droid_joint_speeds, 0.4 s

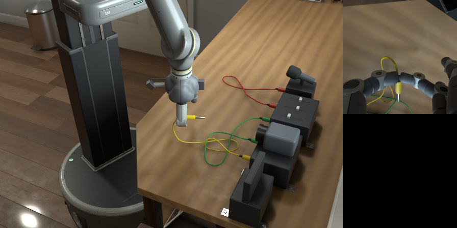R joints 20 48 18 111 -29 33 -134, 533 -22 84, -7 7 -99, -72 69 10, 0, tips 0 -14 157, 30 94 177, 0 9 159, -30 94 177. Torso joints 878. Base. Camera 1282 -641 856, -63 48 -61, 63 77 -4

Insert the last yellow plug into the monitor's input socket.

[0.30, 0.34, 0.00, -0.75, 0.09, 0.53, -0.21, 1.00, 0.000, 0.000, 0.000, 0.000, 0.000, 0.000, 0.000, 0.000, 0.000, 0.000, 0.000, 0.000, 0.000, 0.000, 0.000, 0.000]
